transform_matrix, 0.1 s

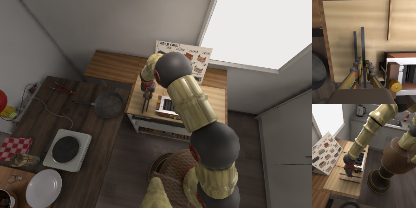R 472 440 89, 1 0 -100, 19 -98 0, 10. Base. Camera 35 222 1045, 38 14 -91, 36 -93 0
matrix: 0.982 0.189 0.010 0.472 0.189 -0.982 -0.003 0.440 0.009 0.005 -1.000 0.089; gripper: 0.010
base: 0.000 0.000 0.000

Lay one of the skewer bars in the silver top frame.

matrix: 0.956 0.294 0.004 0.474 0.294 -0.956 -0.005 0.424 0.003 0.006 -1.000 0.138; gripper: 0.000
